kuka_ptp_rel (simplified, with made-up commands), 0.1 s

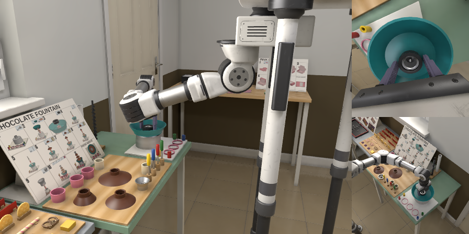R joints -14 69 86 97 110 96 -162, 667 -301 106, 0 0 -100, 99 -16 0, 64. Torso joints 674. Base. Camera 176 947 562, 26 -92 -29, -96 -27 0

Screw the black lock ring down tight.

GRIP(57.7)
